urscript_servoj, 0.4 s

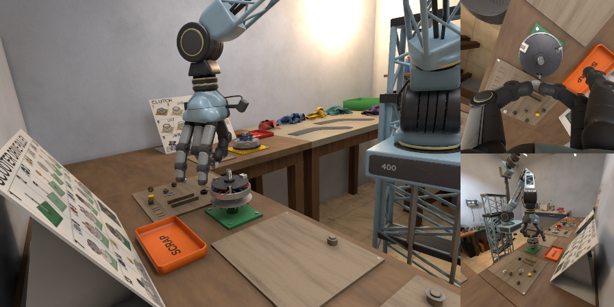R joints -13 33 -62 109 34 59 -83, 552 -334 127, 0 0 -100, 95 32 0, 8, tips 0 -19 159, 30 95 176, 0 12 161, -30 95 176. Torso joints 389. Base. Camera 950 187 321, -64 -73 -26, -73 67 -9
servoj([-0.2286, 0.5765, -1.0875, 1.9043, 0.5927, 1.0302, -1.4453])
rq_move(241)
set_thumb([0.000, -0.019, 0.159])
set_index([0.030, 0.095, 0.176])
set_middle([0.000, 0.012, 0.161])
set_ring([-0.030, 0.095, 0.176])
set_torso([0.389])
set_base([0.000, 0.000, 0.0000])

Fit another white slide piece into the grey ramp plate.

servoj([-0.2167, 0.6012, -1.0590, 1.9195, 0.6268, 1.0020, -1.4339])
rq_move(255)
set_thumb([0.000, -0.013, 0.155])
set_middle([0.000, 0.003, 0.156])
set_base([0.000, 0.000, -0.0002])
